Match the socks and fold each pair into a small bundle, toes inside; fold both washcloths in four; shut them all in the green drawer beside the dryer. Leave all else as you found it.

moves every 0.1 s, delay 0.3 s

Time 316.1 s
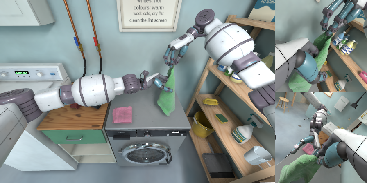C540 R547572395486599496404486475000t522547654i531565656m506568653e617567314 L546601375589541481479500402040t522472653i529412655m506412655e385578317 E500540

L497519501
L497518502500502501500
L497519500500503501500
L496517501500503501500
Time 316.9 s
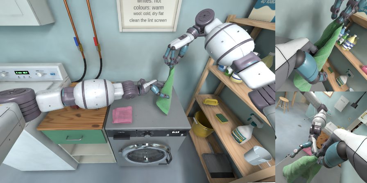C540 R547572395486599497404486475000t522547654i531565656m506568653e617567314 L543614375588541476473500404040t522472653i529412655m506412655e384577317 E500540

L497511500501502501500
L498508500
L498504500
hold
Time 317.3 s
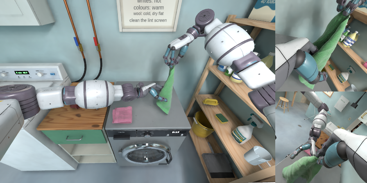C540 R547572395486599496404486475000t522547654i531565656m506568653e617567314 L542621375586543473470500404040t522472653i529412655m506412655e385573319 E500540

L500500500
hold
hold
hold
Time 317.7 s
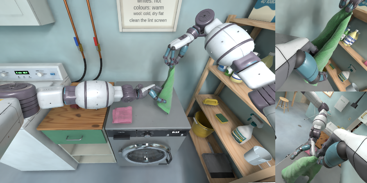C540 R547572395486599496404486475000t522547654i531565656m506568653e617567314 L541623375586544473470500405040t522472653i529412655m506412655e385572319 E500540

hold
hold
hold
hold
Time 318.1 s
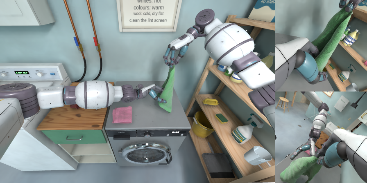C540 R547572395486599496404486475000t522547654i531565656m506568653e617567314 L541623375586544473469500405040t522472653i529412655m506412655e386573319 E500540

hold
hold
hold
hold
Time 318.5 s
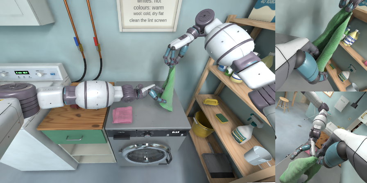C540 R547572395486599496404486475000t522547654i531565656m506568653e617567314 L541623375586544473469500405040t522472653i529412655m506412655e386573319 E500540

L499500501i500502500m500501500
L499501501t500497501i500505500m500505500
L499501501t500496501i500506500m500506500
L499502500i500506500m500506500
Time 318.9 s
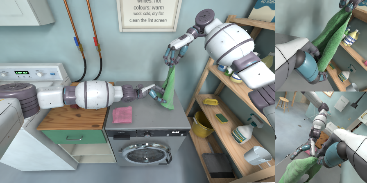C540 R547572395486599496404486475000t522547654i531565656m506568653e617567314 L541623375586544473469500405040t522472653i529412655m506412655e386573319 E500540

L498501500t500495500i500506500m500506500
L498501500t499494500i500506500m500506500
L498501500i500506500m500506500
L498502500t500495500i500506500m500506500
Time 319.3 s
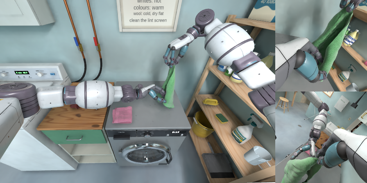C540 R547572395486599496404486475000t522547654i531565656m506568653e617567314 L541624376586544473469500405031t522469654i529418655m506418655e385572319 E500540

Lt500494500i500506500m500506500
Lt500494500i500507500m500506500
Lt500494500i500507500m500506500
Lt500494499i500507499m500506499
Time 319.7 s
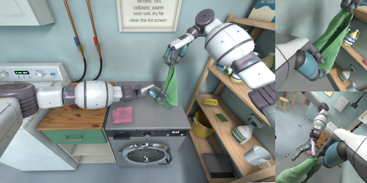C540 R547572395486599496404486475000t522547654i531565656m506568653e617567314 L540624376586544473470500405018t521463654i529425655m506425655e385572319 E500540

Lt500494499i500507499m500506499
Lt500494500i500506500m500506500
Li500505500m500505500
Lt500496500m500504500
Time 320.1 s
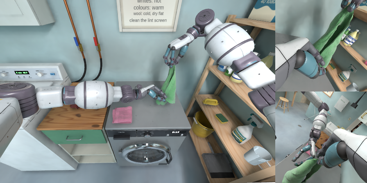C540 R547572395486599496404486475000t522547654i531565656m506568653e617567314 L540624376586544473470500405003t522456654i529433655m506432655e385572319 E500540

Lt500493500
Lt500492499
Lt500497499i500501500m500497500
Li500500499
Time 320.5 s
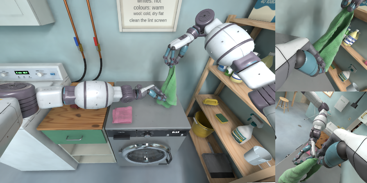C540 R547572395486599496404486475000t522547654i531565656m506568653e617567314 L540624376586544473470500405000t521452654i530437655m506439655e385572319 E500540

Lt500498499m500497500
hold
Lt501496499i500502499
Lm500501499
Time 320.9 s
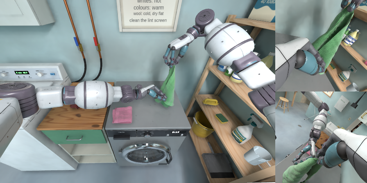C540 R547572395486599496404486475000t522547654i531565656m506568653e617567314 L540624376586544473469500405000t521451654i530435655m506437655e385572319 E500540

hold
hold
Lt500497499i500503499
hold
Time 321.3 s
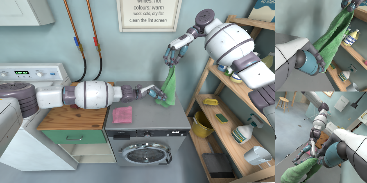C540 R547572395486599496404486475000t522547654i531565656m506568653e617567314 L540624376586544473469500405000t521449654i530434655m506436655e385572319 E500540

hold
Lt501487496i499513497m500507499
Lt503478491i499519493m501510497
Lt504472488i498523491m501511495
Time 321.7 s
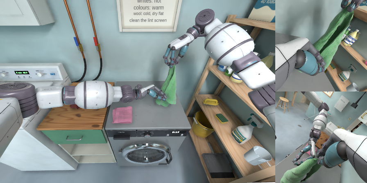C540 R547572395486599496404486475000t522547654i531565656m506568653e617567314 L540624376586544473469500405000t521449653i530434655m506436654e385572319 E500540

Li498521491m501509495
hold
Lt500501500i497498500m500495501
Lt500502500i498497500
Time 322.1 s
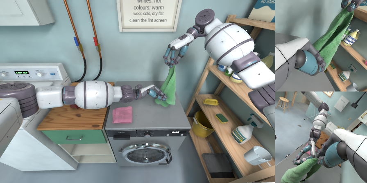C540 R547572395486599496404486475000t522547654i531565656m506568653e617567314 L540624376586544473469500405000t521447653i532437655m506440654e385572319 E500540

Li499497500m499495501
Lt500499499i500500499m500498500
Lt500497499i500502499
Lt501490497i499507498m500503499
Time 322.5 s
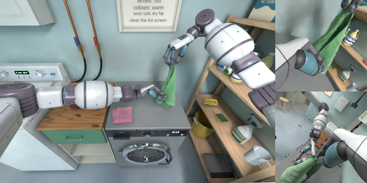C540 R547572395486599496404486475000t522547654i531565656m506568653e617567314 L540624376586544473469500405000t521449653i531435655m506438654e385572319 E500540

Lm500503499
Lt501497499i500502499m500501500
Lt501499500
hold
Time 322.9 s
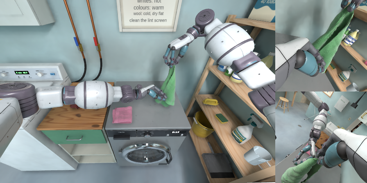C540 R547572395486599496404486475000t522547654i531565656m506568653e617567314 L540624376586544473469500405000t520448653i531435655m506436654e385572319 E500540

Lt501498499
Lt502491497i499510498m500507499
Lt503481493i498516495m501510497
Lt504473489i498521491m501512495
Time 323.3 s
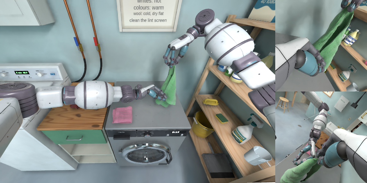C540 R547572395486599496404486475000t522547654i531565656m506568653e617567314 L540624376586544473469500405000t520449653i531435655m506436654e385572319 E500540

Lt501501500i499500500m500498500
Li501495501m500495500
Lt502501500i504495501m500495500
Lt501499499i502497500
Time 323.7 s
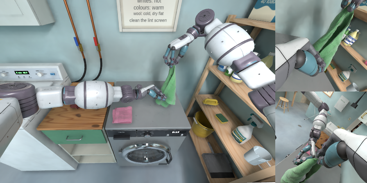C540 R547572395486599496404486475000t522547654i531565656m506568653e617567314 L540624376586544473469500405000t519449653i529439654m506440654e385572319 E500540

Lt501497499i501497500m499500500
Lt502496499i501497500m500501500
Lt502496499i500497500
Li500497500
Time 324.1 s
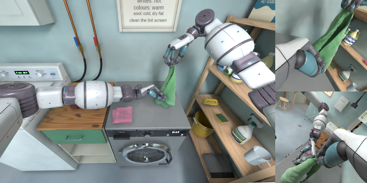C540 R547572395486599496404486475000t522547654i531565656m506568653e617567314 L540624376586544473469500405000t519451653i530438655m506436654e385572319 E500540

Li500497500
Li501497500
Lt501497499i501497500
Li501497500
R500500499501500500500 Lt501499499i501491502m500499500
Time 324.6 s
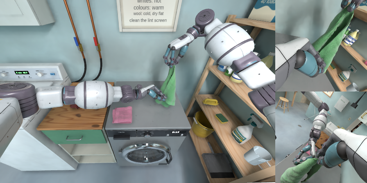C540 R547572395486599496404486475000t522547654i531565656m506568653e617567314 L540624376586544473469500405000t519451653i530439654m506436655e385572319 E500540

R500500499503501500500 L499500501t501509501i502485503m500490501
R500499499505501500500 L497500501t501521501i503475502m500480501
R501498498508502501500e513501490 L495499501t501525501i500475501m500475501
R500498497510502502500 L494499501i499481498m500484499
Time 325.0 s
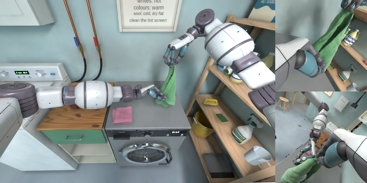C540 R547572395486599497404486475000t522547654i531565656m506568653e617567314 L540624376586544473469500405000t519451652i531438655m506436654e385572319 E500540

R501499497512503502500t501519494i498486495 L493498501t501508499i498489498m500491499
R500500497513503502500t501518494 L493499501500501501500i499496498
R501499497513503502500t501519494 L493499502t501500500i499499499
R500499497513503502500t502517495i499486495 L493498502
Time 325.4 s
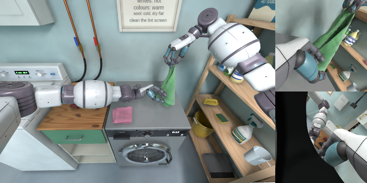C541 R547572395486599507404488476000t522547654i531565656m506568653e622568311 L538624376586544473470500405040t520473653i532413656m506412655e384570319 E500540

R501500497513503502500 L493500501
R500500497513503502500 L493499501t501499500i499501500
R500498497513503502500 L493499502
R500500498513503502500 L492499502500500501500
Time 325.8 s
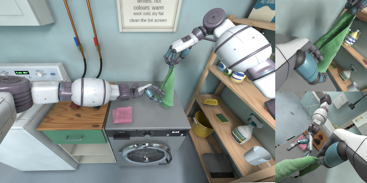C540 R547571394484595525403490478000t521548654i530566656m506568653e628571304 L535624377585544472469500405046t521475653i531409655m506410654e383565320 E500540

R500500498513503502500 L492499502
R500500498513503502500e515505481 L492499501
R500500497513503502500 L493499501
R500500497513503502500t502518494 L492499502
